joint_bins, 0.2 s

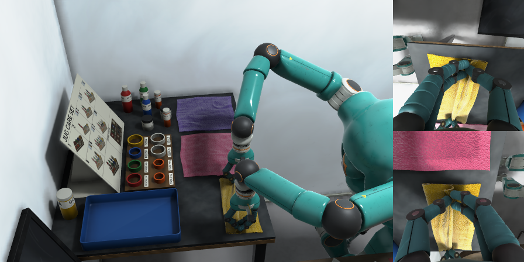R joints 148 54 -116 101 -64 64 68, 521 -92 25, 1 0 -100, -100 7 -1, 0, tips 0 -21 143, 12 -6 143, -12 -8 143. L joints 129 57 -91 92 -77 80 58, 559 110 25, 1 0 -100, 100 -6 1, 0, tips 0 21 142, 12 11 141, -12 9 142. Torso joints 305. Base. Camera 828 978 1110, -12 -78 -61, -99 17 -3

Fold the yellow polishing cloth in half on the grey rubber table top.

128 128 128 129 128 128 129 18 128 107 138 128 158 138 128 159 138 128 129 128 130 128 128 129 18 128 147 137 128 99 138 128 101 138 128 128 128 128
